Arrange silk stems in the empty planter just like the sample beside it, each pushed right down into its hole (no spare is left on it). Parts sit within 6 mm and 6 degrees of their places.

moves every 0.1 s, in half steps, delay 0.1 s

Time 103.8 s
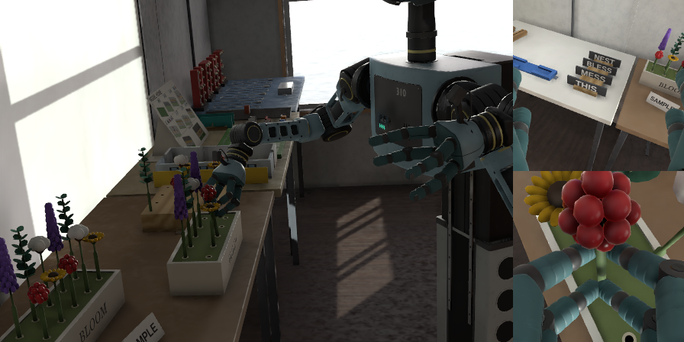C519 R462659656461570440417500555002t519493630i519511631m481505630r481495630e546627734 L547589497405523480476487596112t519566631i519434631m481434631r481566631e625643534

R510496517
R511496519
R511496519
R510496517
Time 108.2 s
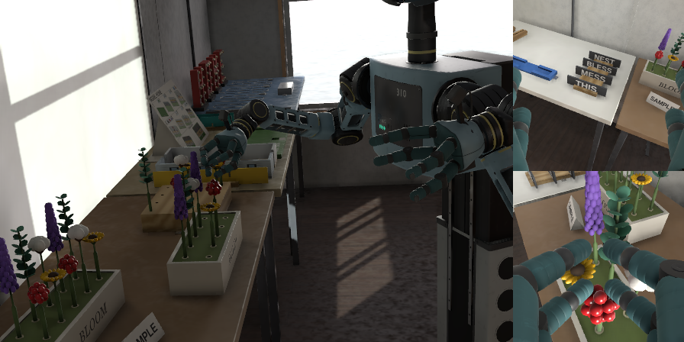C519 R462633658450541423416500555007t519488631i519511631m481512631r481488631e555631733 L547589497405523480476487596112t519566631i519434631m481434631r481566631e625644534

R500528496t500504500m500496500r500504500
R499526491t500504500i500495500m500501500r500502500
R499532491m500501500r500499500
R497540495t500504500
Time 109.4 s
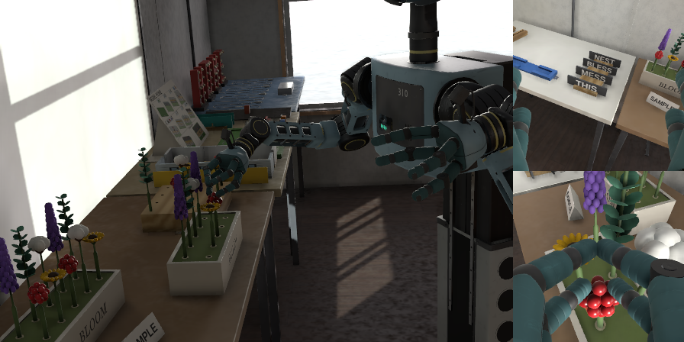C519 R462644657450540423416500555000t519492631i519505631m481515632r481486632e558634730 L548589497405523480476487596112t519566631i519434631m481434631r481566631e625644534

hold
R500506500t500501499i500498498m500492497r500508497
R501500502t500496500i500504500m500496498r500503498
R501500502t500490500i500511500m500502499r500497499
R501498502t500489501i500513501m500504499r500495499
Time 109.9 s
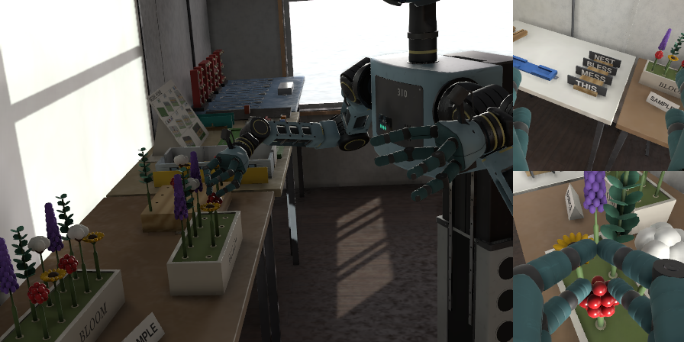C519 R462644657450541423416500555004t519489631i519509630m481516631r481485632e558634731 L547589497405523480476487596112t519566631i519434631m481434631r481566631e625644534

R503486501r500495499
R505472504
R514462520500502500500t500499500r500498500
R523464540502506499500
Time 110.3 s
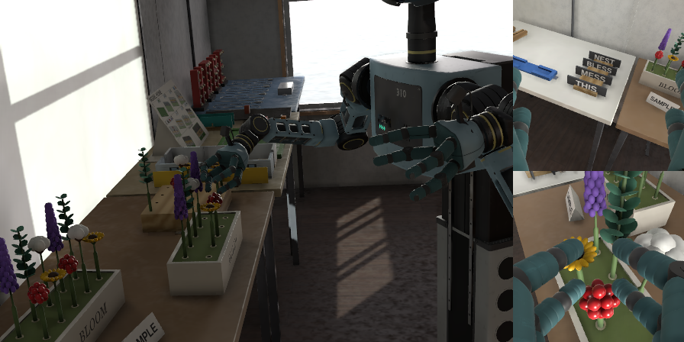C519 R462641657450541423416500555021t519481631i519519631m481519631r481481631e558634731 L547589497405523480476487596112t519566631i519434631m481434631r481566631e625644534

R534476571503514498500
R540492594507522496500r500501500
R534510612509532492500
R519524618511538491500e578488492
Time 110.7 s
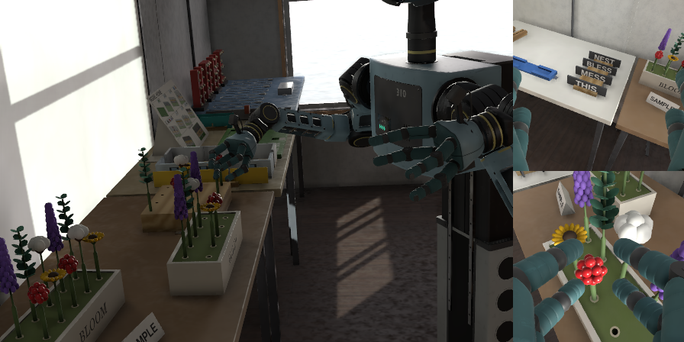C519 R468638672442544431423500564022t519481631i519519631m481519631r481481631e571632731 L547589497405523480476487596112t519566631i519434631m481434631r481566631e625644534

R494534614510542490500
R474536607510542490500
R464536597507544489500
R461534589507544489500
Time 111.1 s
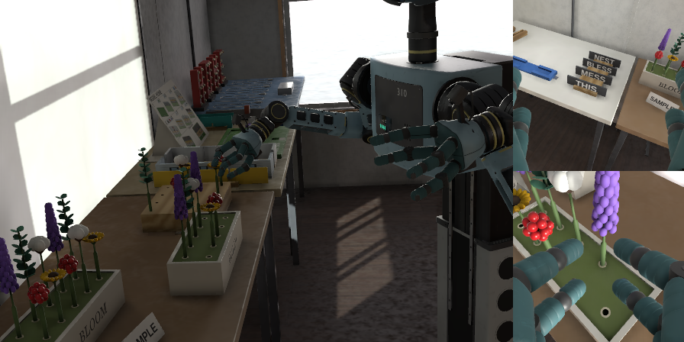C519 R465644692431552450441500581022t519481631i519519631m481519631r481481631e577631731 L547589497405523480476487596112t519566631i519434631m481434631r481566631e625644534

R471532579506546490500
R481532571506546490500
R487534565506546490500
R486540559504544491500
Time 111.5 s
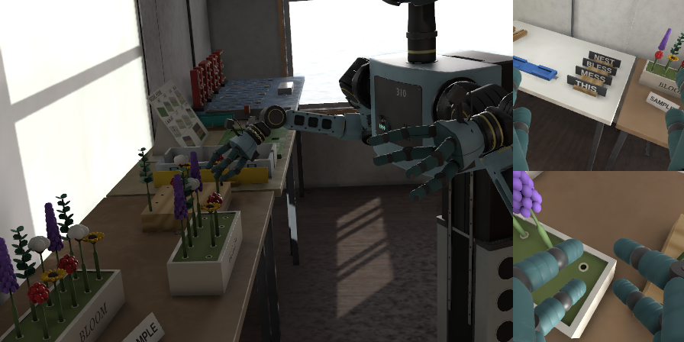C519 R461649704424557468462501593022t519481631i519519631m481520631r481481631e577632730 L547589497405523480476487596112t519566631i519434631m481434631r481566631e625644534

R476548555504544491500
R467556551504546491500
R453564550503546489500
R440570548501546490500
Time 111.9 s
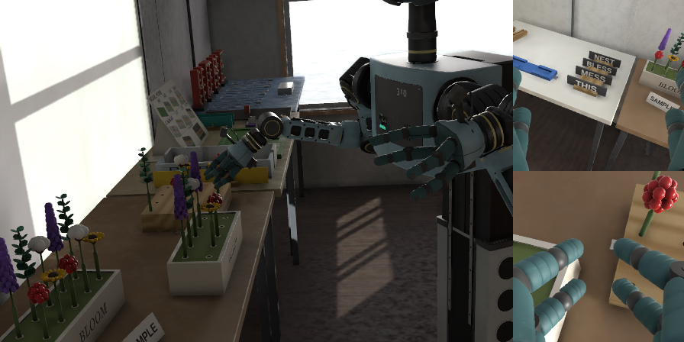C519 R455659715423563493491500600022t519481631i519519631m481520631r481481631e573638725 L547589497405523480476487596112t519566631i519434631m481434631r481566631e625644534

R429574545499542491500e421536471
R424572541499540491500e415530468
R433558532500530493500
R441538522501520495500
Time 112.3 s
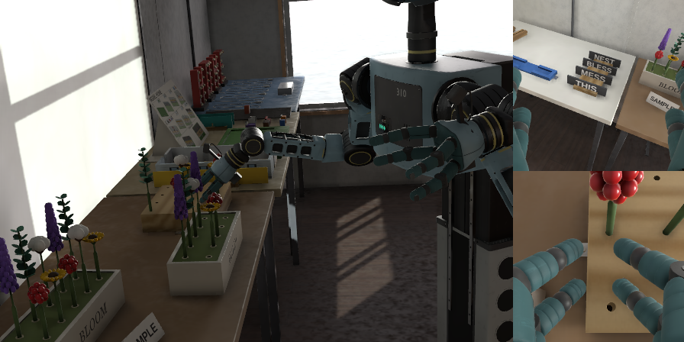C519 R443672723427567511515501599022t519481631i519519631m481520631r481481631e559644720 L547589497405523480476487596112t519566631i519434631m481434631r481566631e625643534

R452518514501510497500
R458506511
R473500506
hold
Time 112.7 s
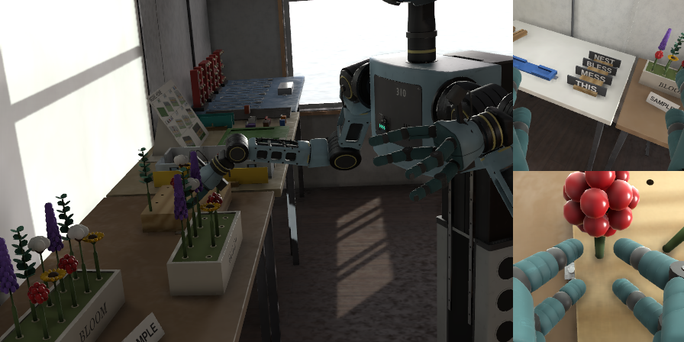C519 R435675725428568514519500598022t519481631i519519631m481520631r481481631e551644718 L547589497405523480476487596112t519566631i519434631m481434631r481566631e625643534

R498498501
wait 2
R498498501t500505500i500494500m500496500r500504500
R494500501
Rt500505500i500494500m500496500r500504500
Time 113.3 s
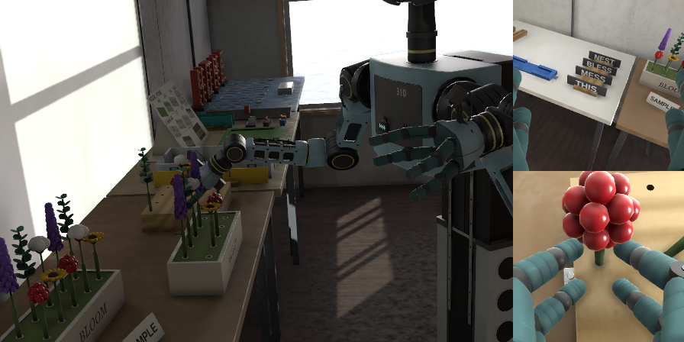C519 R434674725428568514519500598020t519482631i519519631m481519631r481482631e550644718 L547589497405523480476487596112t519566631i519434631m481434631r481566631e625643534

R498500501t500505500i500494500m500496500r500504500
Rt500505500i500494500m500496500r500504500
Rt500505500i500494500m500496500r500504500
Rt500501499i500499499m500496500r500504500
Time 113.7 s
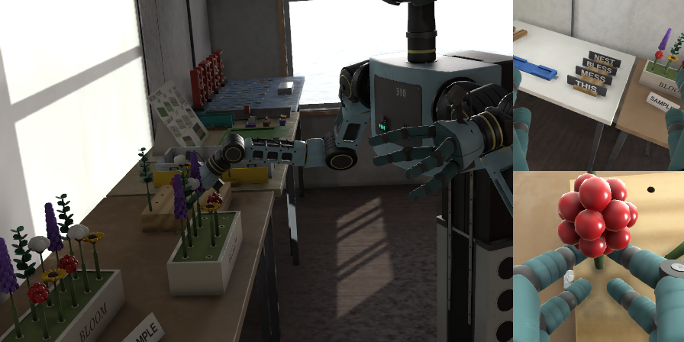C519 R433675726428568514519500598007t519489632i519511632m481514631r481487631e549644718 L547589497405523480476487596112t519566631i519434631m481434631r481566631e625643534

Rt500500499m500496500r500504500
Rm500496500r500504500
Rm500496500r500504500
Ri500499500m500495500r500504500
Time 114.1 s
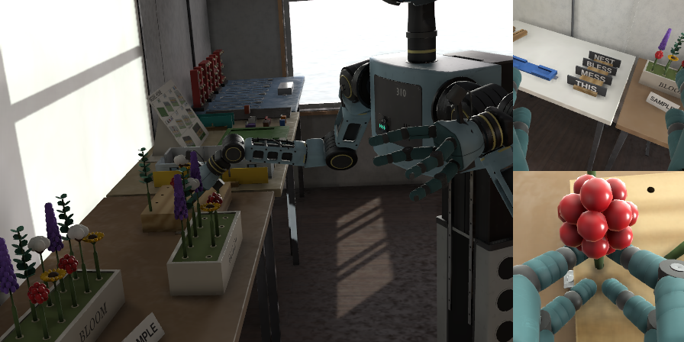C519 R433675726428568514519500598007t519488631i519512631m481509631r481492631e549644718 L547589497405523480476487596112t519566631i519434631m481434631r481566631e625643534

Rr500504500
Rt500505498i500491496m500492496r500508496
Rt500512495i500481491m500484491r500516491
Rt500516492i500475486m500477485r500523485
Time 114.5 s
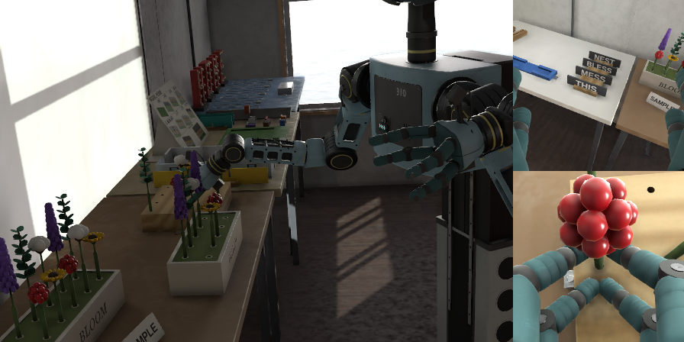C519 R433675726428568514519500598005t519489631i519510631m481506631r481494631e549644718 L547589497405523480476487596112t519566631i519434631m481434631r481566631e625643534

R503496501m500478486
R503482501t500515493i500476487
R503464501
R500452500m500478487
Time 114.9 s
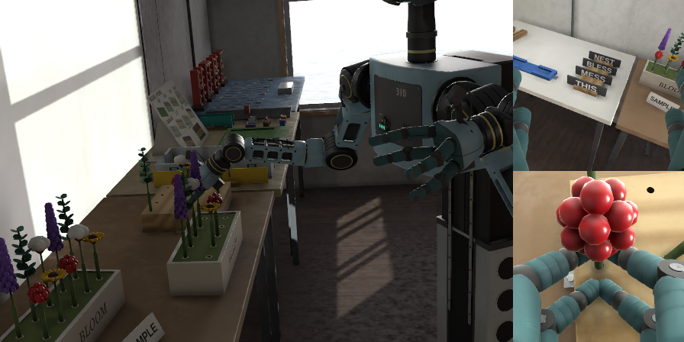C519 R433673726428568514519500598003t519491630i519510630m481505630r481495630e549643719 L547589497405523480476487596112t519566631i519434631m481434631r481566631e625643534

R500448500
R501448502e493488516
R503450498e495488515
R509456495500502500500e500492512
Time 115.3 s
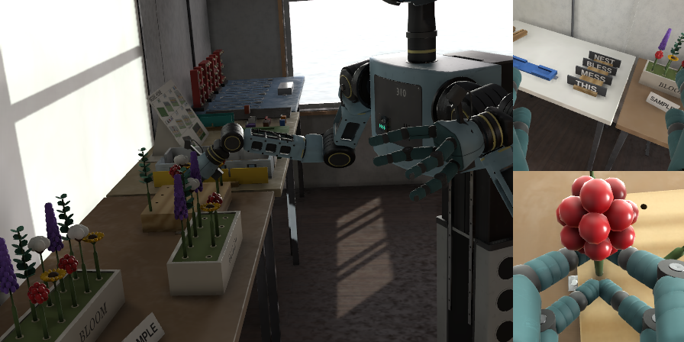C519 R433664726428568514519500598003t519491630i519510630m481505630r481495630e548641721 L547589497405523480476487596112t519566631i519434631m481434631r481566631e625644534

R517458486500504500500
R538462462500508500500
R559464438500510500500
R577466417500514500500e537524476
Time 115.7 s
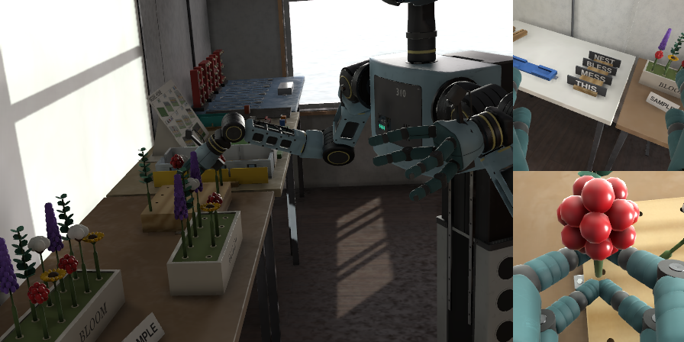C519 R437657722429568516522500598003t519491630i519510630m481505630r481495630e550643720 L547589497405523480476487596112t519566631i519434631m481434631r481566631e625644534

R584468406500518500500e535524473
R586472397500520500500e528524468
R584476394498520501500e516524463
R580482390498520501500e504524459
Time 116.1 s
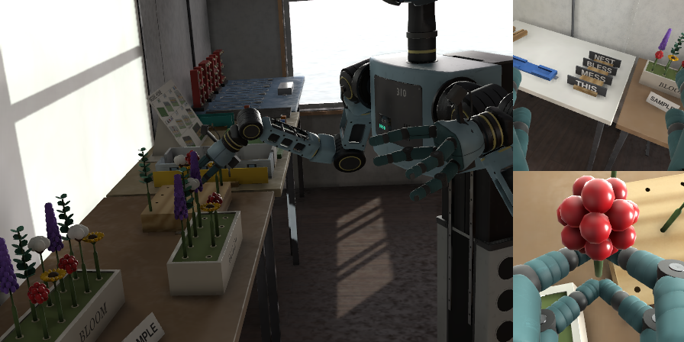C519 R452652705430568524532500595003t519491630i519509630m481505630r481495630e556647715 L547589497405523480476487596112t519566631i519434631m481434631r481566631e625643534

R575488385499520498500e487524454
R568494382499518498500e477524448
R564500378499514498500e476526438
R561504377e494532418
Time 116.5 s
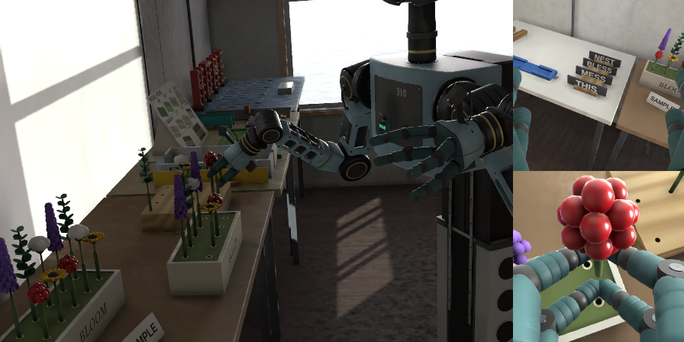C519 R465650685433567532543500590003t519491630i519509630m481505630r481495630e554651706 L547589497405523480476487596112t519566631i519434631m481434631r481566631e625644534

R558506377500498500500e518536395
R556506376499488498500e544532385
R551506376499478498500e554522388
R537502372497474499500e533512409
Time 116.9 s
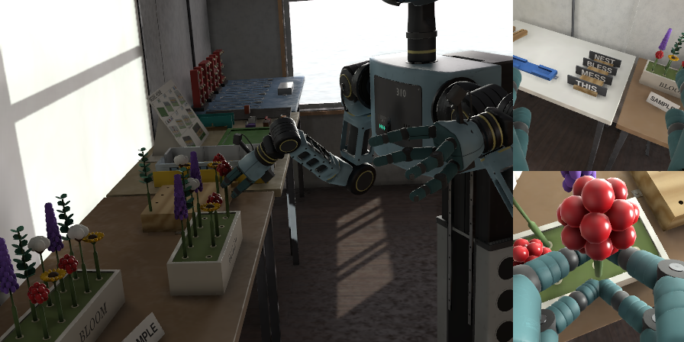C519 R475651663433568531541499591003t519491630i519509630m481505630r481495630e559657688 L547589497405523480476487596112t519566631i519434631m481434631r481566631e625643534

R519500372498474501500
R487496374498480501500
R461494380500486500500
R437498391500494500500
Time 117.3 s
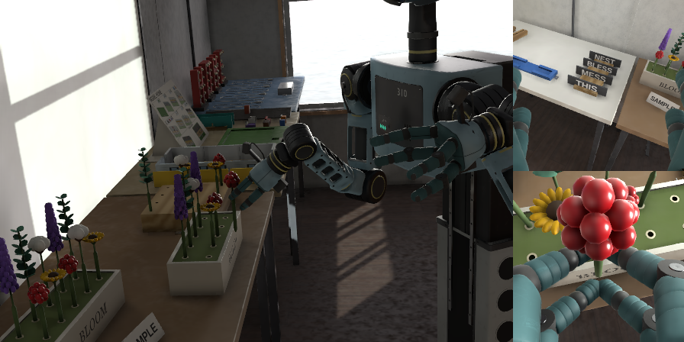C519 R477651640429568521529500596003t519491630i519509630m481505630r481495630e556657673 L547589497405523480476487596112t519566631i519434631m481434631r481566631e625644534

R427504406e433478423
R434516437497500499500e449482451
R449526467e466488478
R469522490
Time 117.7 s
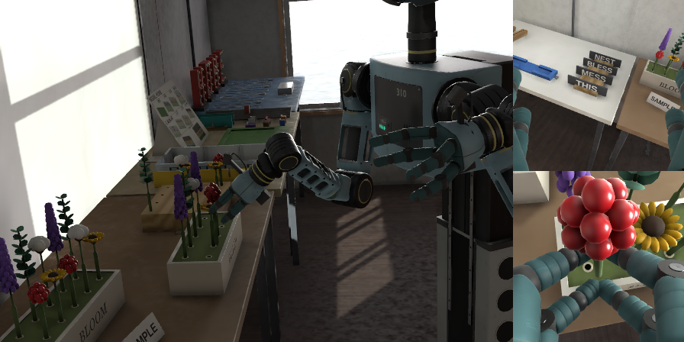C519 R465652624430568521528499596003t519491630i519509630m481505630r481495630e547654662 L547589496405523480476487596112t519566631i519434631m481434631r481566631e625644534

R487512501498500501500
hold
hold
hold
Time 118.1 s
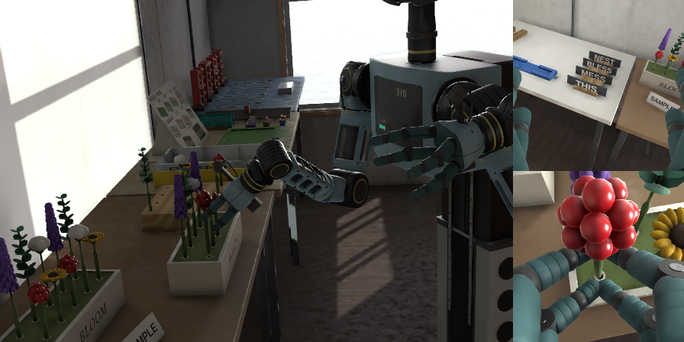C519 R462654624430568521528500596003t519491630i519509630m481505630r481495630e546654662 L547589497405523480476487596112t519566631i519434631m481434631r481566631e625644534

hold
R500500504
R499500505
hold
hold
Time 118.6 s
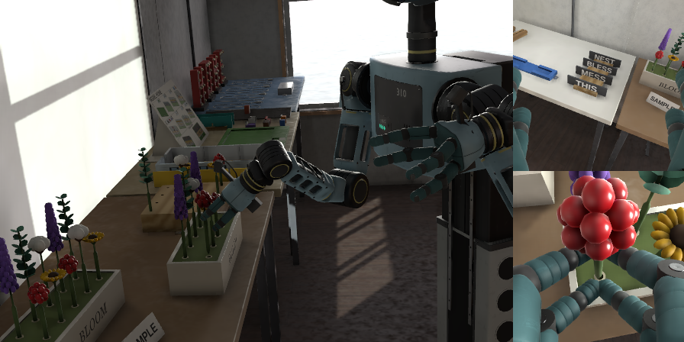C519 R462654624430568521528500596003t519491630i519509630m481505630r481495630e546654663 L547589497405523480476487596112t519566631i519434631m481434631r481566631e625644534

hold
R502502503
R503508505
R503514505
R503518505
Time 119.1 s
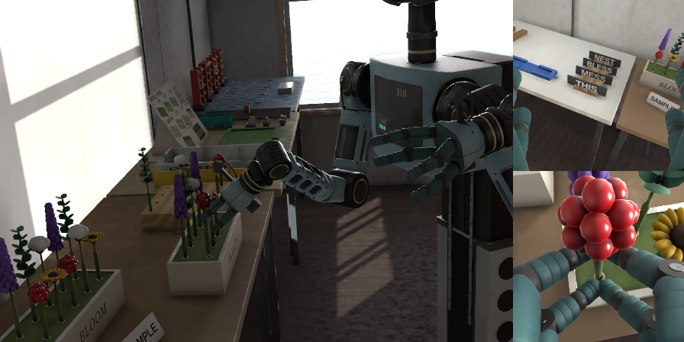C519 R462655624430568521528500596003t519491630i519509630m481505630r481495630e546654663 L547589497405523480476487596112t519566631i519434631m481434631r481566631e625644534

R502518503
R499516503i500475486
hold
R501504502
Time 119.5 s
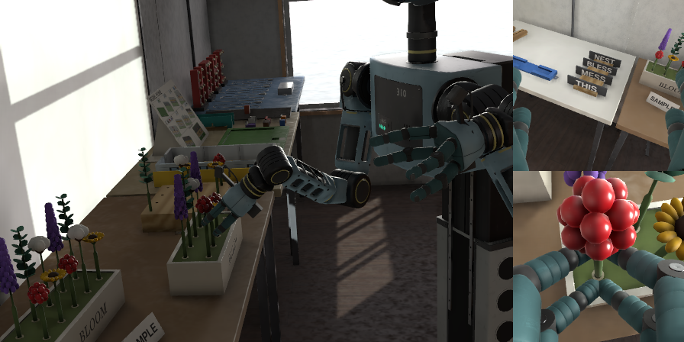C519 R462658624429568521528500596003t519491630i519509630m481505630r481495630e547654664 L547589497405523480476487596112t519566631i519434631m481434631r481566631e625644534

hold
hold
hold
R499508503t500521488i500466476m500469477r500531477
R498516504t500525485i500462470m500464471r500536471
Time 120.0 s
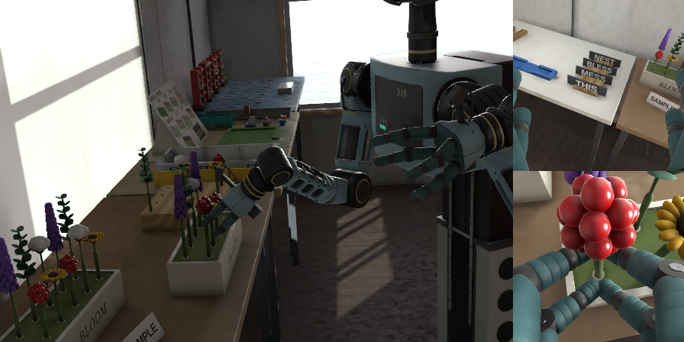C519 R462658624429568521528500596002t519491630i519509630m481505630r481495630e548654664 L547589497405523480476487596112t519566631i519434631m481434631r481566631e625644534

R498524504i500461469m500464470r500536470
R497530502
R497536502
R497540502
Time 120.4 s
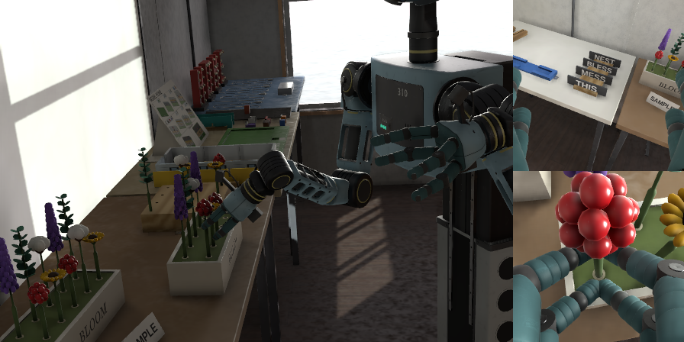C519 R462661624429567521528500596002t519491630i519509630m481505630r481496630e548654665 L548589497405523480476487596112t519566631i519434631m481434631r481566631e625644534

R498542504
R498542504
R499542503
R499540503
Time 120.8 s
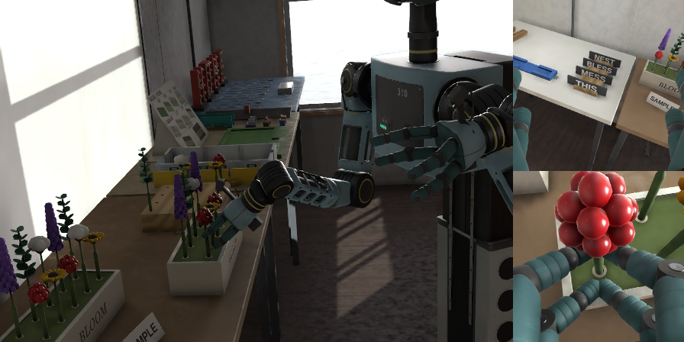C519 R462667624429567521528500596002t519491630i519509630m481505630r481496630e550655666 L548589497405523480476487596112t519566631i519434631m481434631r481566631e625644534

R499530503
Rt499526484i500462471
hold
hold
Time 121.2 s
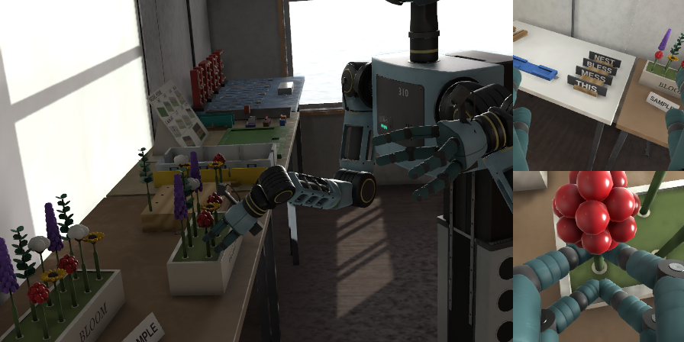C519 R462668624428566521528500596001t520491629i519509630m481505630r481496630e550655666 L548589497405523480476487596112t519566631i519434631m481434631r481566631e625644534

R498508504t499514493i500478488m500479487r500521487e495500503
R502500503t500499500i500499500m500501500r500501500e495500503
R517498497t500498500i500502500m500502500r500498500
R532498495t500496500i500504500m500504500r500496500
R540496505t500492500i500508500m500509500r500489500
